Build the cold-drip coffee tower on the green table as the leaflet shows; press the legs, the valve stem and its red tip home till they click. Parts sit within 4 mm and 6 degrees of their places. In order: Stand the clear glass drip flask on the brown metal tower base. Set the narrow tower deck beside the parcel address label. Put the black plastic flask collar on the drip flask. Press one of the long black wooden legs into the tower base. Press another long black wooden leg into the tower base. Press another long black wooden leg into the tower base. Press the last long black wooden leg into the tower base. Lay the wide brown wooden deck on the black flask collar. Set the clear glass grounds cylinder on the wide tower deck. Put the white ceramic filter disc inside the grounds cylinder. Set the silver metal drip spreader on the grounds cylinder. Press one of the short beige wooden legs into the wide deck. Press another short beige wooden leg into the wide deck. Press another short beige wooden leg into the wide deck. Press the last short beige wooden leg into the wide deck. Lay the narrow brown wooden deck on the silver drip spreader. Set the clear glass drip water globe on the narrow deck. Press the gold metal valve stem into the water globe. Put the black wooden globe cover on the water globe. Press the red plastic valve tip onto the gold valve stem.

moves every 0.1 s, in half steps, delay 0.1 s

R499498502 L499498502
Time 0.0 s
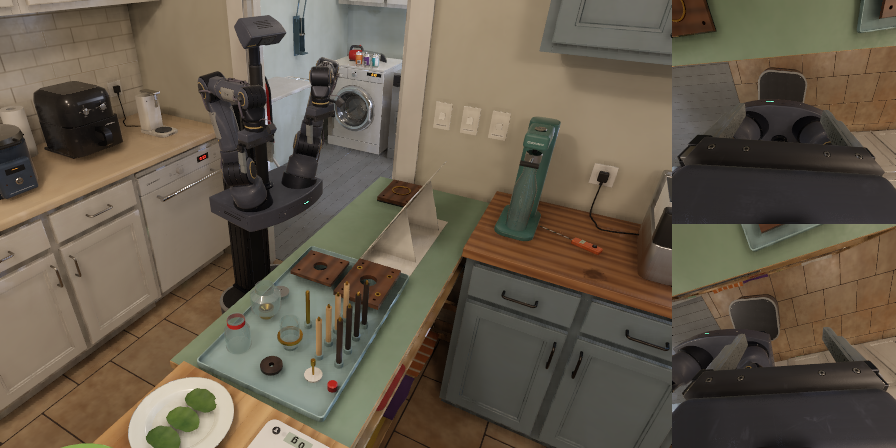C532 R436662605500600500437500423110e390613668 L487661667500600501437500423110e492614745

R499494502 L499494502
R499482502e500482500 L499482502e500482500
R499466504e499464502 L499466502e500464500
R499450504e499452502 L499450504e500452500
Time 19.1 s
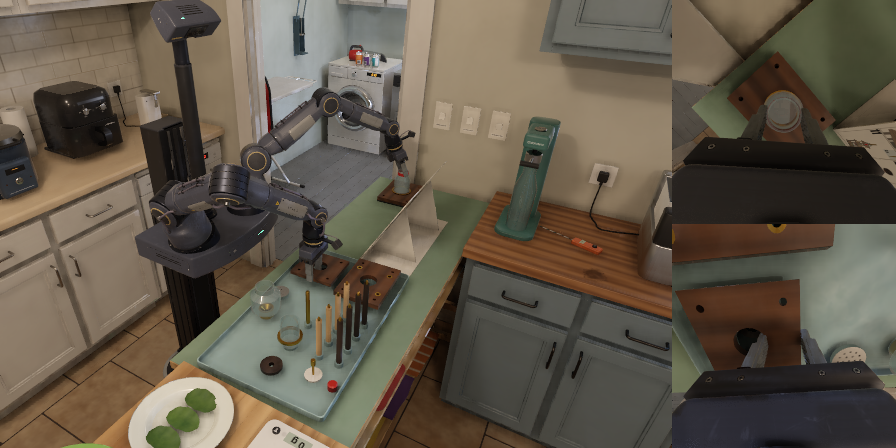C532 R484734549500600500455500411046e433632508 L577715708535593510527501404054e491626673

hold
hold
R498488499 L498486499
R498468501 L498468499
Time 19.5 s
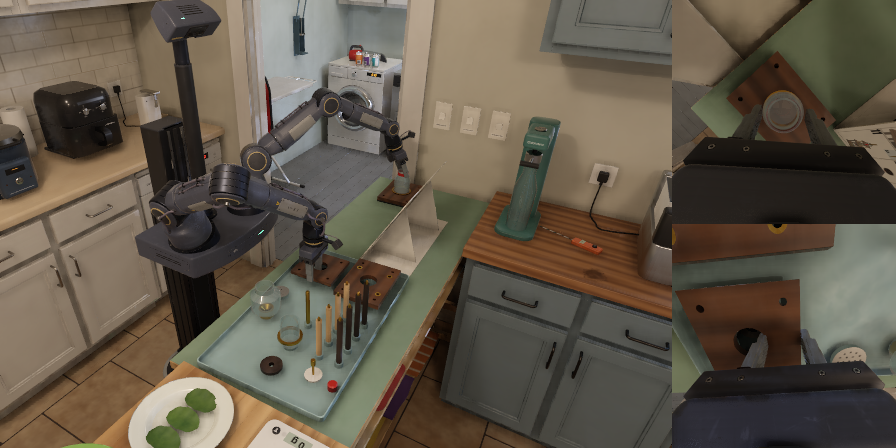C532 R484734549500600500455500411046e433632508 L578715708536593510527500404062e491627673

R505450520e495484509 L494446492500498500500
R517448552e513488527 L487432480500494500500
R530460581e537498547 L477444454500486500514
R536476601e553508564 L464472426500478500500
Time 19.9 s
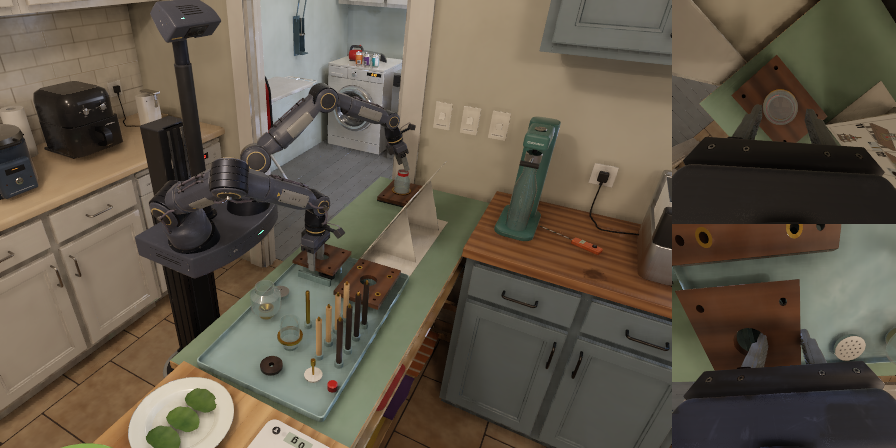C532 R486727553500600500455500411046e432629511 L577706707535593511528500404062e489622671

R537494606e558520570 L455496407500472500500
R537506606e558526574 L450504401500470500500
R537514606e557534578 L450506401500468500500
R536524603e554540581 L450506401500468500500
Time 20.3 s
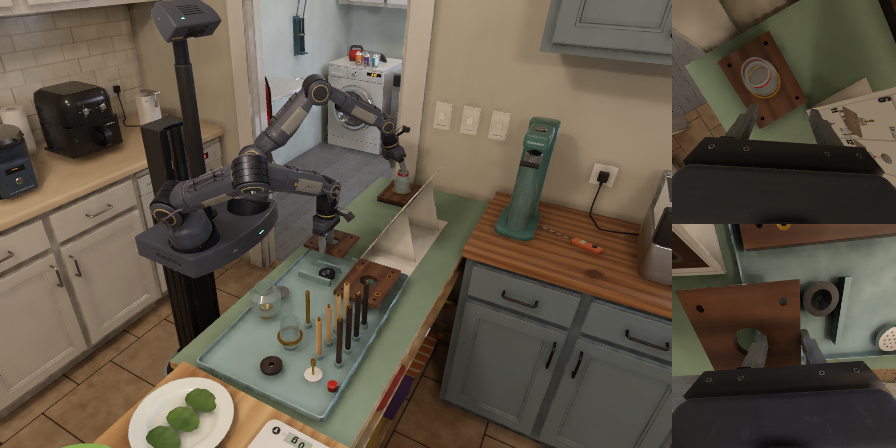C532 R495725577500600500455500411046e443632525 L568703687533593518548500412076e483611659

R535532601501500498500e548546582 L450506401500470500500
R535538599 L450506401500470500500
R529538583 L457506416499472502500
R522534564 L465504432499478502500
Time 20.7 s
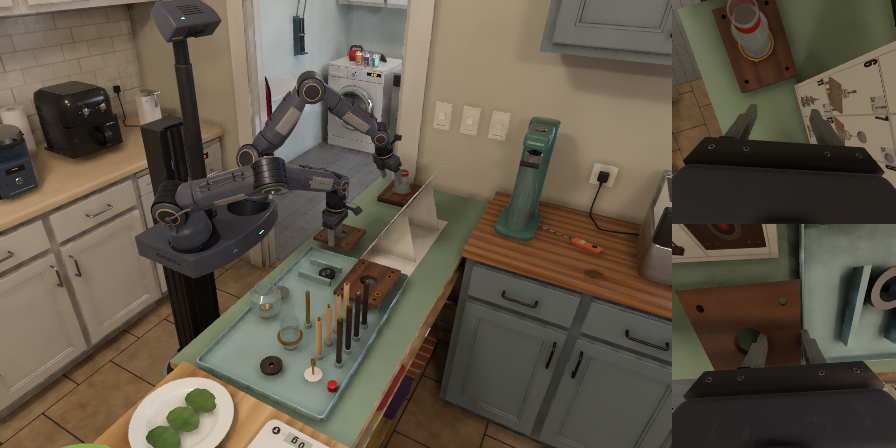C532 R502732597499600499455499411046e454641542 L559705668529593525565500424076e478606644

R514522541 L477500456500486500500
hold
L495498495
hold
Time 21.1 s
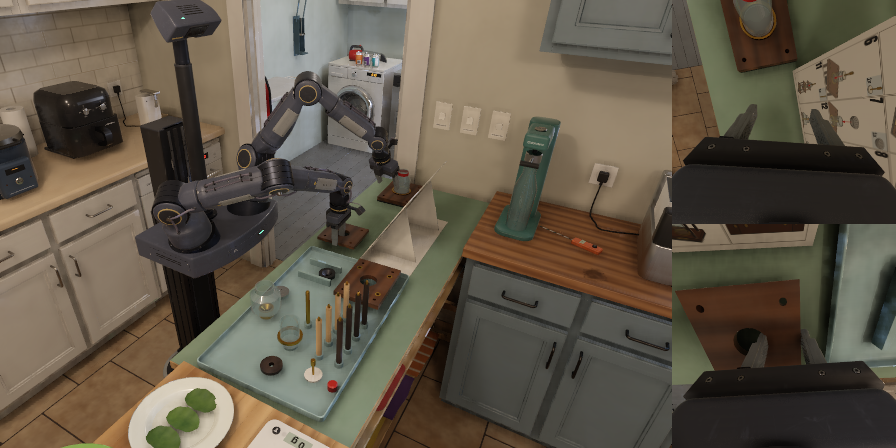C532 R505736604500600500455500411046e457646551 L555705660526593527571500430076e476604636

R498498499
R498502499
R499512498
R499518498502500499500
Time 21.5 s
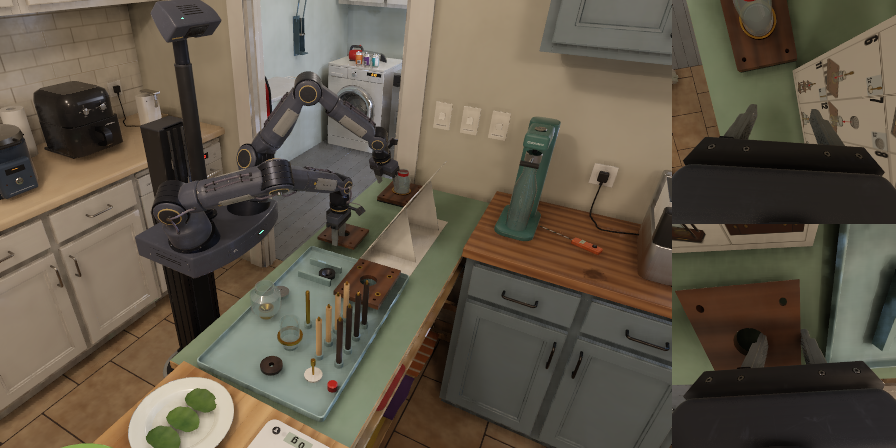C532 R505736604500600500455500411046e457646551 L555705660526593527571500430076e476604636

R499518498
R498516499
R496514499
R498510499
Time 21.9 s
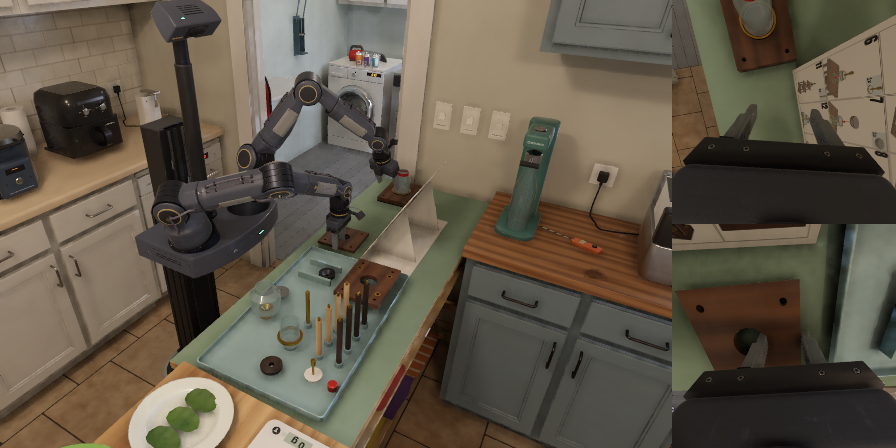C532 R505741604500600501455501411046e457648551 L555705660526593527571500430076e476604636

hold
hold
hold
R498498499
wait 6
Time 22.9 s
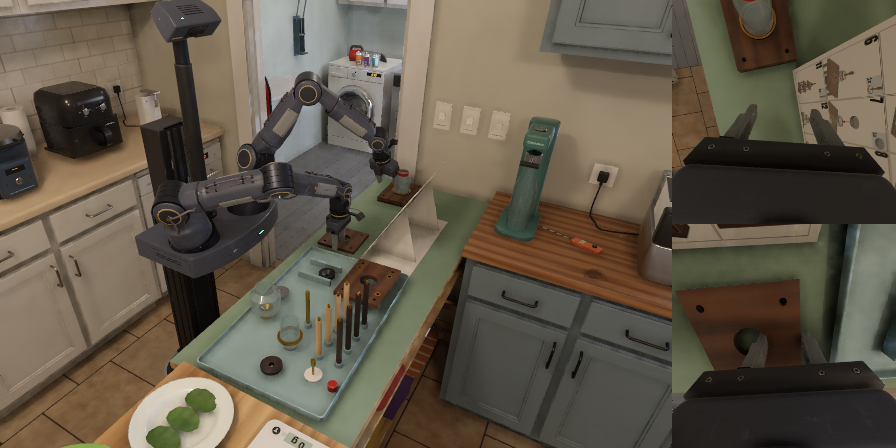C532 R505741604500600501455501411046e458649551 L555705660526593527571500430076e476605636

hold
R498498499500500500518
hold
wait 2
R496498499
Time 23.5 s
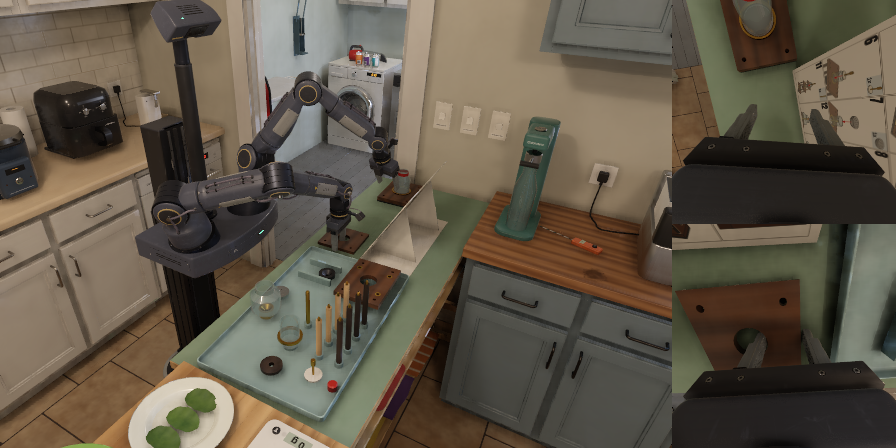C532 R505741604500600500455500411060e458649551 L555705660526593527571500430076e476604636

hold
R496494499
R498474499
R496454493
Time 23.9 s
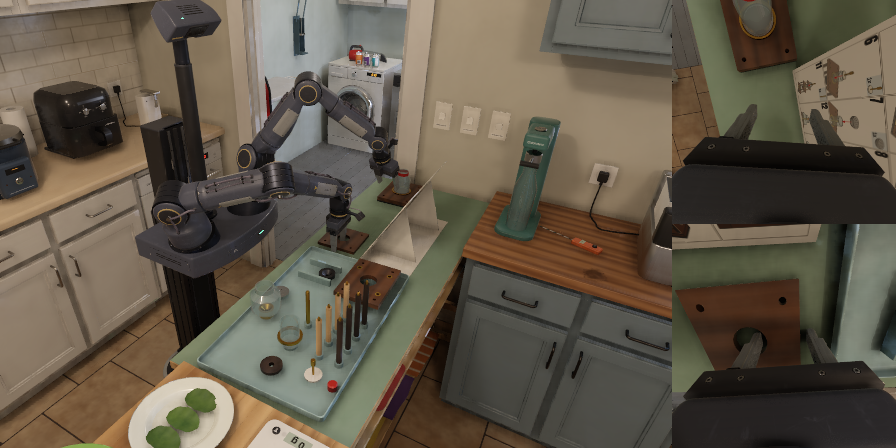C532 R505741604500600501455501411064e458649551 L555705660526593527571500430076e476604636

R488438468
R476438437 L493500494
R469450409e466454418 L484504477
R463466394e461462408 L472508453
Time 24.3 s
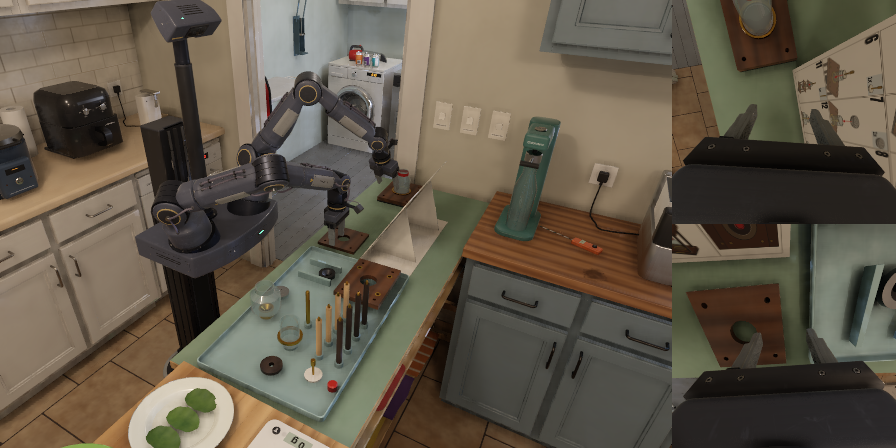C532 R502729596501600501455501411064e454640545 L555706660526593527571500430076e476604636

R461474386e455466409 L457514424
R460476387e449466415 L443518406500500500500
R460476389e445470421 L439522398
R460476389e440472425 L438522400
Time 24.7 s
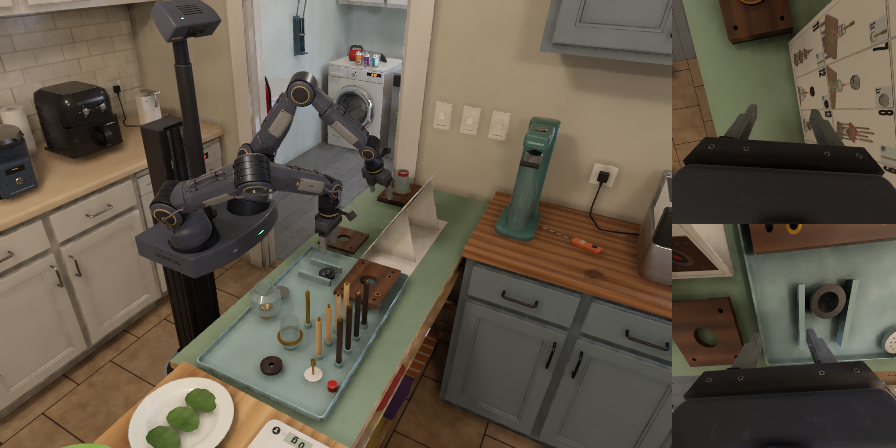C532 R496724576501600501455501411064e444632526 L547709646526593527571500430076e472603628

R460476387e436474431 L439522398
R461476386e431476433 L437522396
R462474390e431480442 L439522398
R460474387e428482445 L439524396
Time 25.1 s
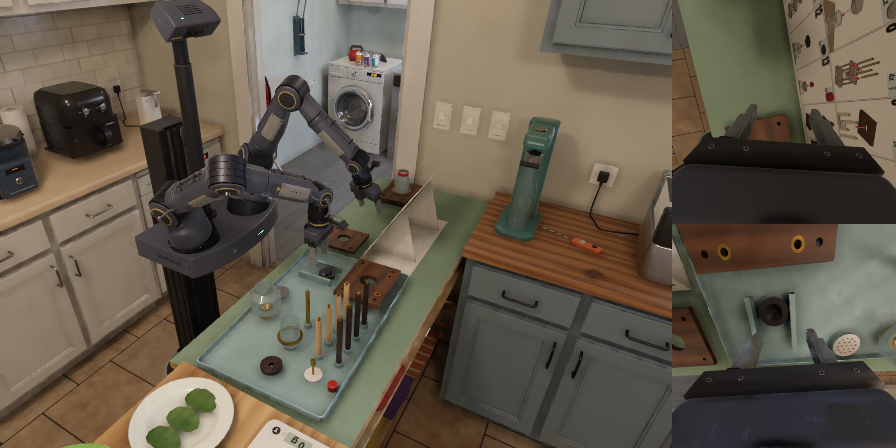C532 R489720553501600501455501411064e431626512 L536713626526593527571500430076e465603615

R461476392e430484452 L441522399
R462476390e431486458 L439522396
R461476392e433488465 L441522399
R462474390e434490469 L441522399
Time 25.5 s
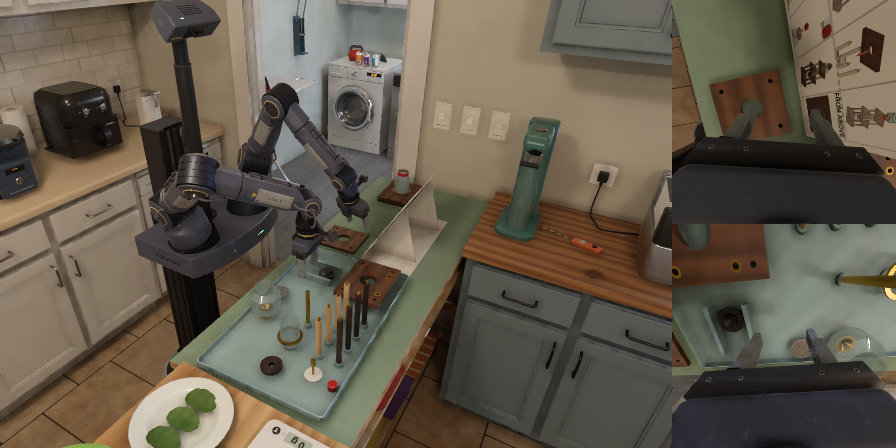C532 R481715530501600501455501411064e416622501 L524718604526593527571500430076e457606601

R462474388e435492472 L439522398
R462476390 L441522399
R463476392 L440524401
R464476397 L440524401498500501500
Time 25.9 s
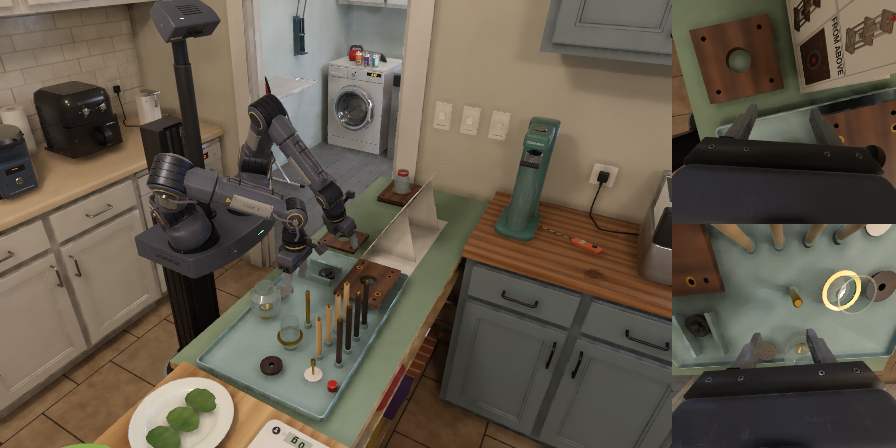C532 R473710504501600501455501411064e402620495 L510724580526592527571500430076e448611590

R469480415 L441524399
R479486440 L445520404
R490492470 L455516423
L467512447
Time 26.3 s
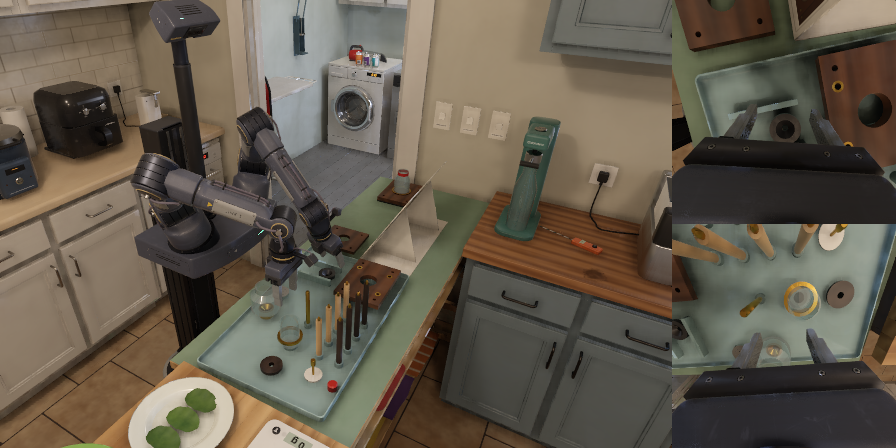C532 R468706489501600501455501411064e394619493 L500728562526593527571500430076e440618581

L482506474
hold
hold
hold
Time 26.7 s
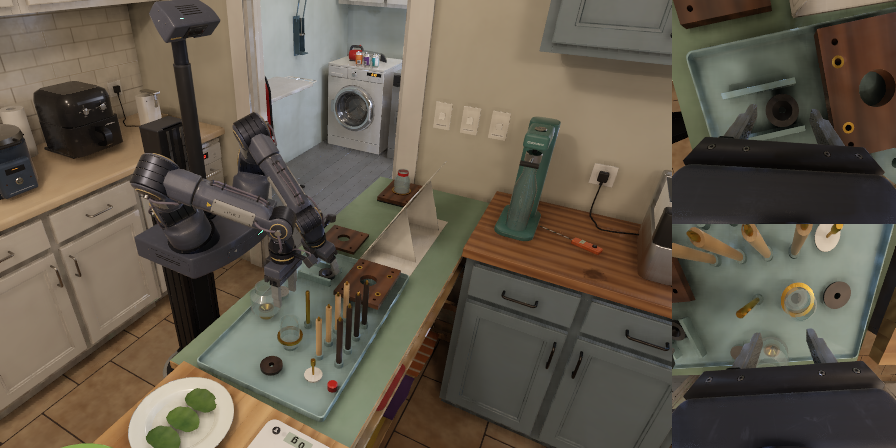C532 R467706488500600501455501411064e394619493 L495730555526593527571500430076e437622578

L499500502
hold
R501498504
R502498507
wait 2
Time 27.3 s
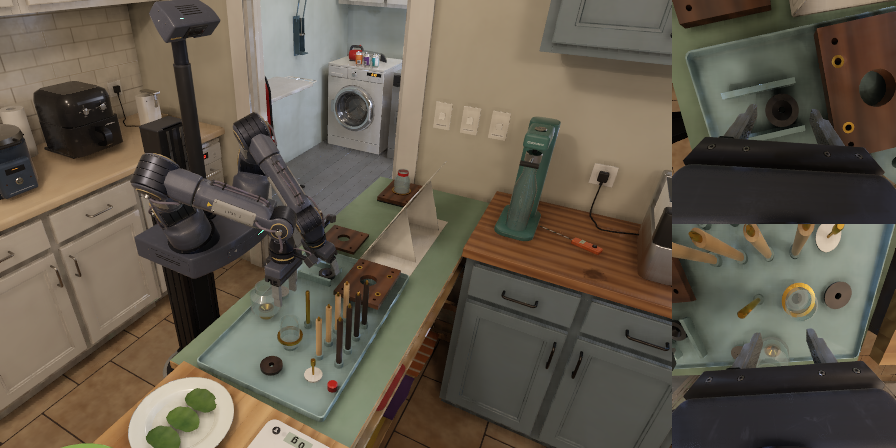C532 R468706488500600501455501411064e394619493 L495730554526593526571500430076e437622577

L499498502
hold
L501508504
L501528511500502500500
L501542513
L500542508
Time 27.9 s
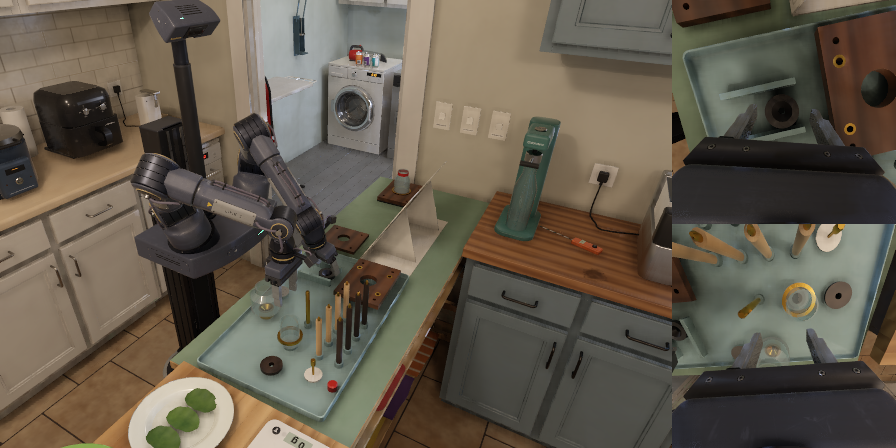C532 R468706488500600501455501411064e394619493 L496732555526593526571500430076e438623577

L499530504
hold
L499502502
hold
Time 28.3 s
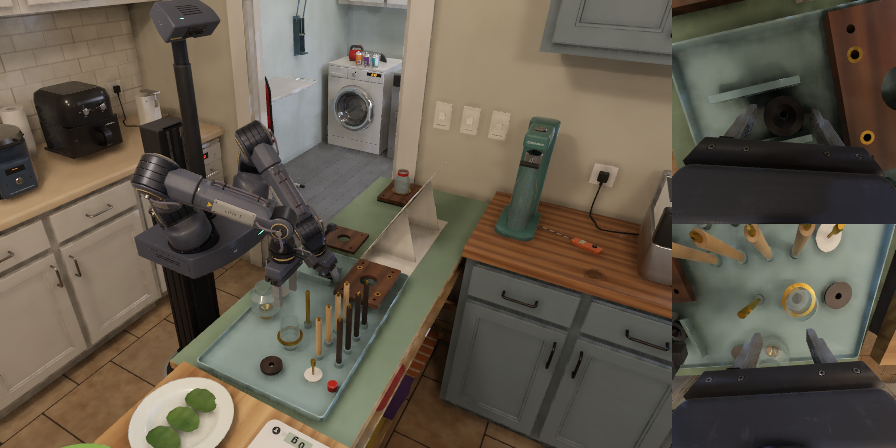C532 R468706488500600501455501411064e394619493 L496739556526593526571500429076e439626574

L501498502500500500473
hold
hold
hold
hold
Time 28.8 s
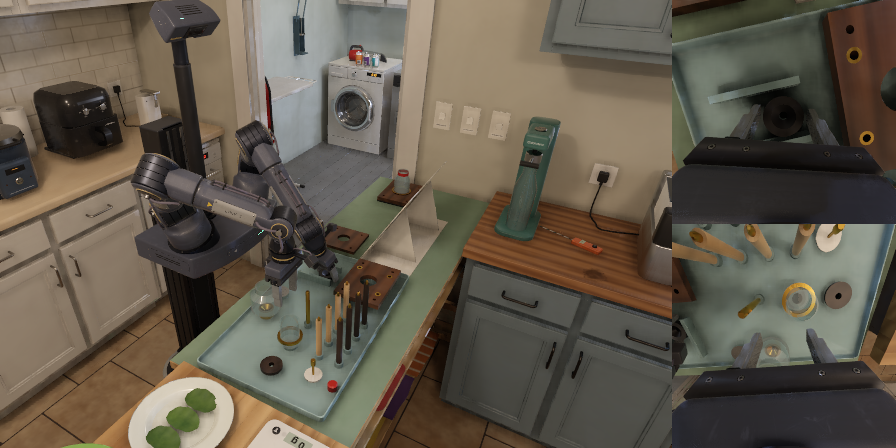C532 R468706488500600501455501411064e394619493 L496739556526593527571500429059e439627574

hold
hold
L499500504500500500493
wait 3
L499500502500500500504
hold
hold
L499478502
L500454506
L509428521
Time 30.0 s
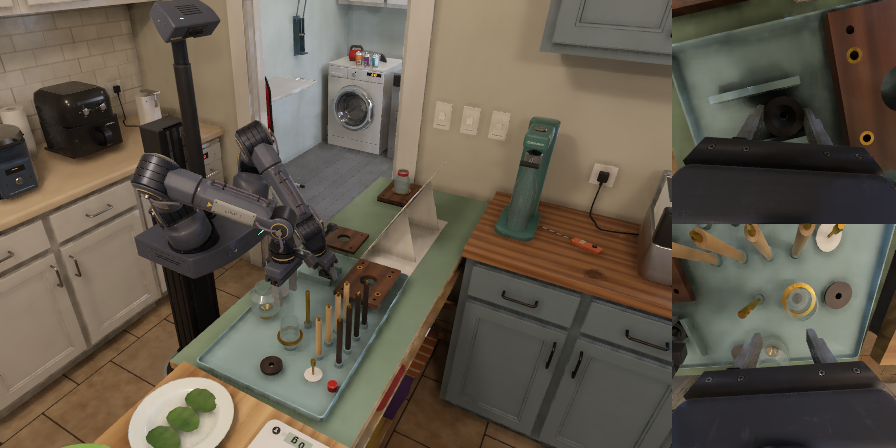C532 R468706488500600501455501411064e394620493 L496739556526593527571500429055e439626575

L518424540500502500500
L534436565
L546458587500504500500
L553470602500504500500
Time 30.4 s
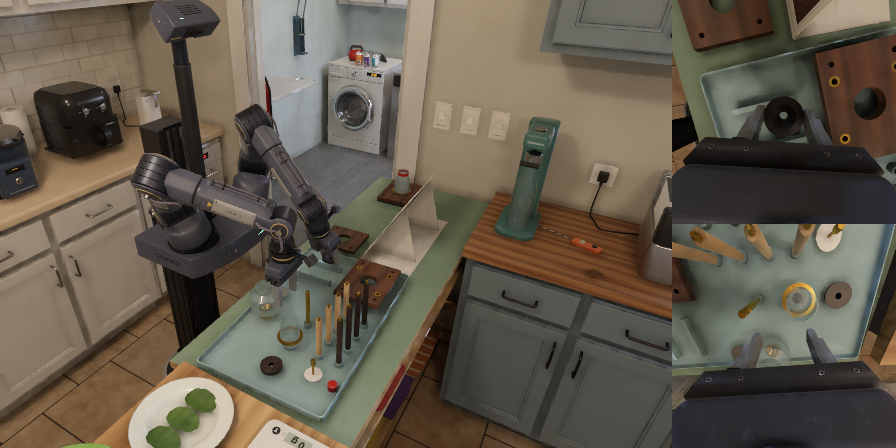C532 R468706488500600501455501411064e394619493 L499725561526593526570500429055e439615583

L552474604500506500500
L551474601
L552476599501504498500
L555476602501504498500
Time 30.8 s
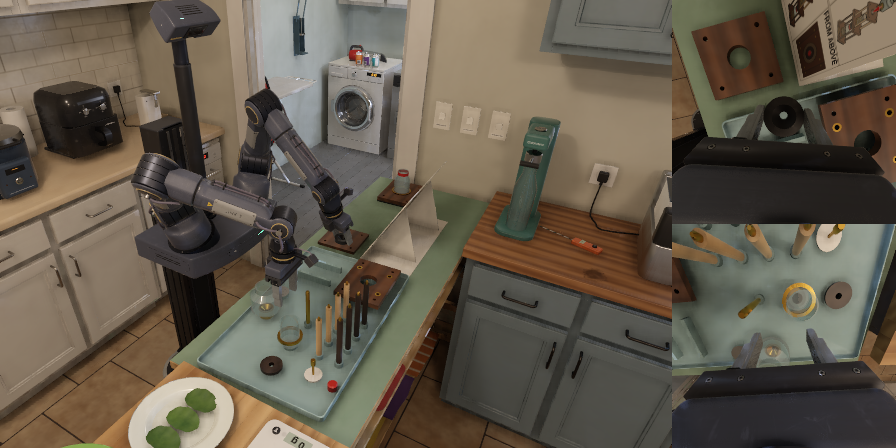C532 R468706488500600501455501411064e394620493 L510718583527593525567500426055e446607594

L553476602500506500500
L553478602
L551480601500504500500
L552480599501504498500
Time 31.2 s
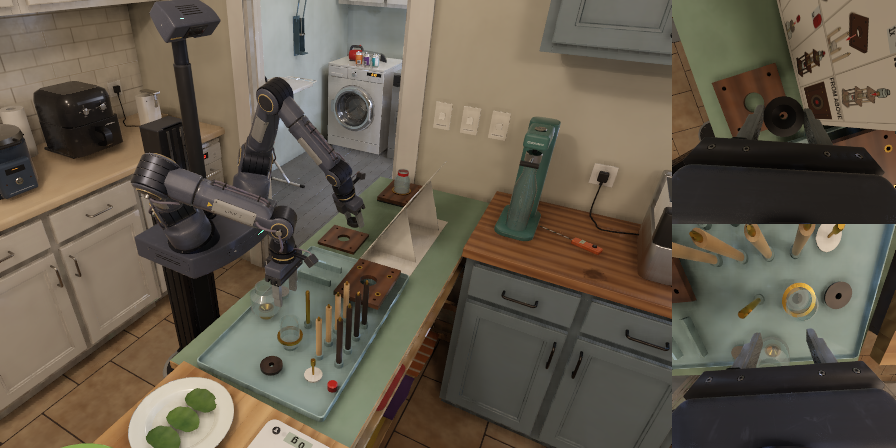C532 R468706488500600501455501411064e394620493 L522714604528593524565500424055e454602606

L553480602501506498500
L553482602
L553484602500504500500
L553484602500504500500
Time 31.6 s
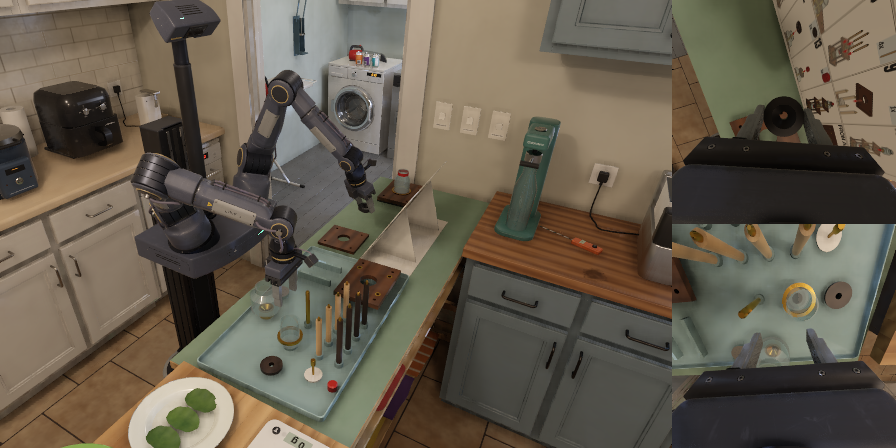C532 R468706488500600501455501411064e394620493 L532710624529593523562500422055e461599619

L553484602501506498500
L553486602501506498500
L552488599
L553488600500504500500
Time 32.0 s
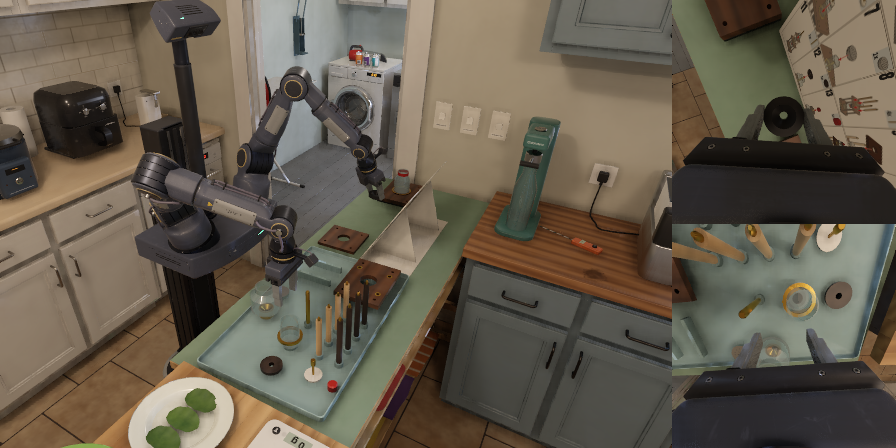C532 R468706488500600501455501411064e394620493 L542708642530593522560500420055e468600633

L553488602500506500500
L551490601
L551492601501504498500
L553492602501504498500
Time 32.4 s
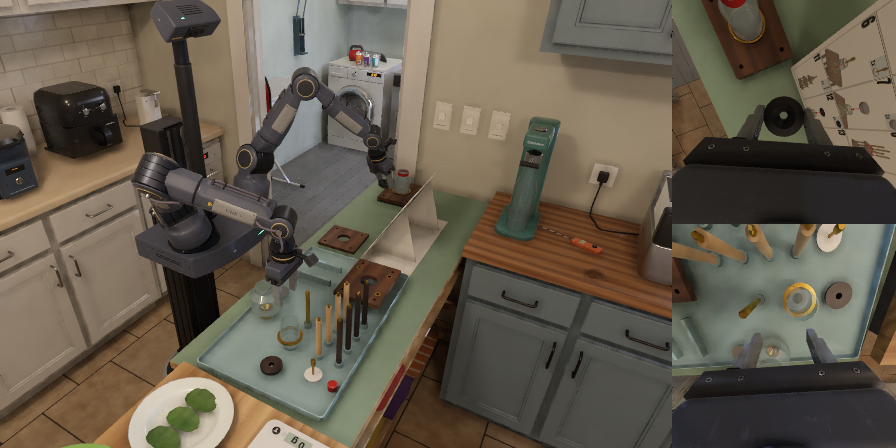C532 R468706488500600500455501411064e394620493 L554705665530593521557500418055e475603644

L553494600501506498500
L553494602
L553496602501504498500
L551496601500506500500
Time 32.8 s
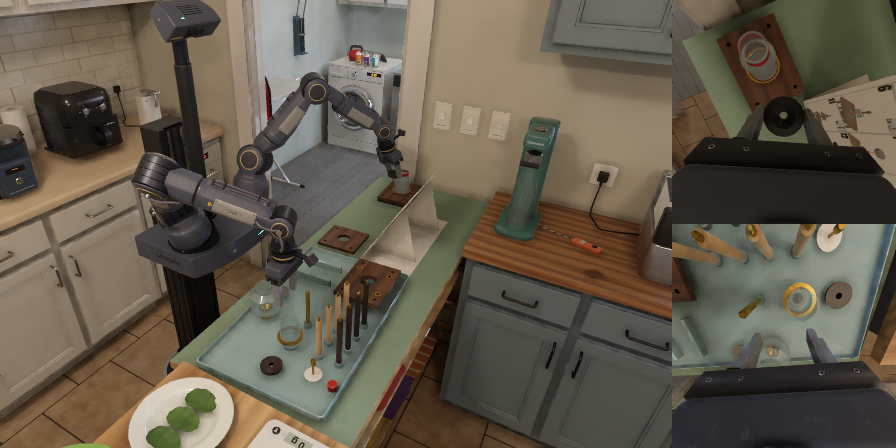C532 R468706488500600500455501411064e394620493 L564705683531593520554500416055e482610655

L548498596
L540498580501504498500
L528500555
L513498528
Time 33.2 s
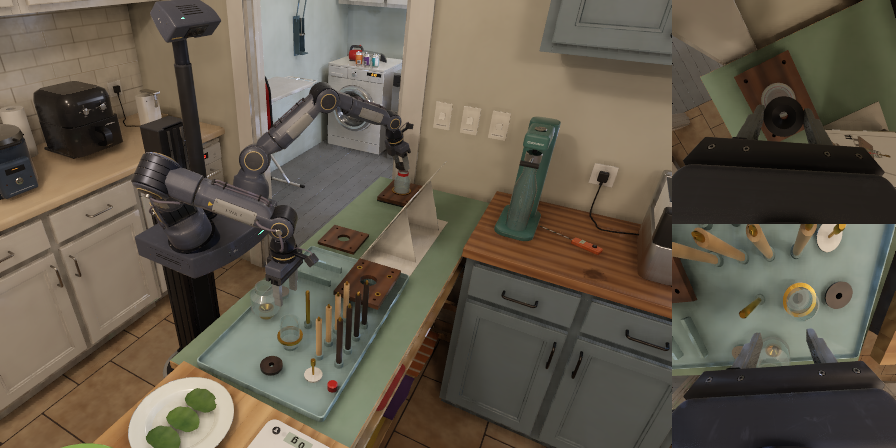C532 R468706489500600500455501411064e394620493 L576705705531593519551500414055e490621665

L503496511
L498496499
hold
L498500499
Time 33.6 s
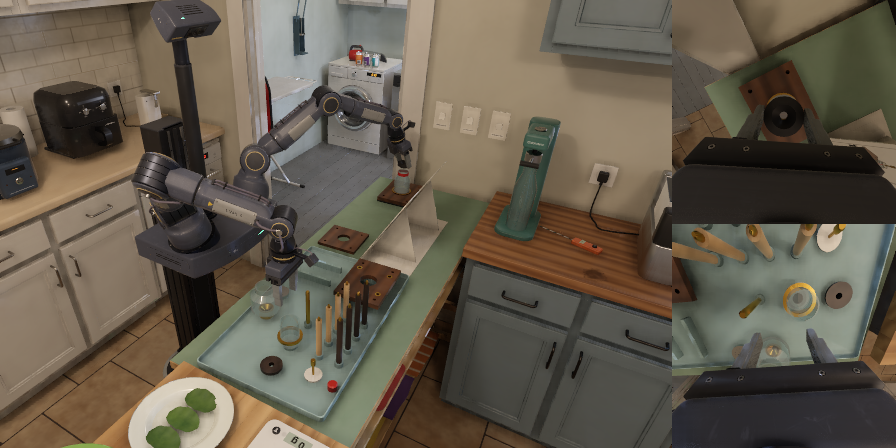C532 R468706488500600500455501411064e394620493 L578705709532593519551500414055e492623667

L499508498
L499518496
L499522498502502501500
L498520499
